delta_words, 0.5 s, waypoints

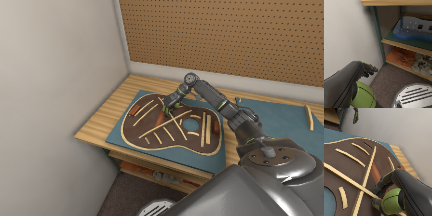R 49 527 469, -5 100 1, -92 -4 -39, 4, tips 15 38 124, 23 57 125, 6 57 125, -10 42 57, -22 41 52. L -254 660 -76, 37 92 11, 59 -14 -80, 96, tips 15 12 123, 21 -106 124, 4 -106 125, -13 -107 122, -28 -104 102. Base. Head -29 46. Camera 1433, 0 72 70, 100 0 0

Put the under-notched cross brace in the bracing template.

R right 0 open 9t500495500i500505500m500505500r500500500l500500500 L right 0t500500500 B500500500 E501500
